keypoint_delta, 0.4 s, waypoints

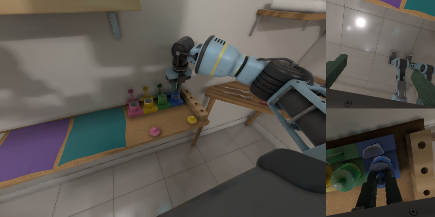R 68 345 474, -4 99 10, 95 0 33, 15. L -401 202 -10, 0 100 0, 94 0 35, 110. Base. Head -20 46. Camera 442, 0 72 70, 100 0 0

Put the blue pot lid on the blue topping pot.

R499508500514500505486500496 L500500500 B500500500
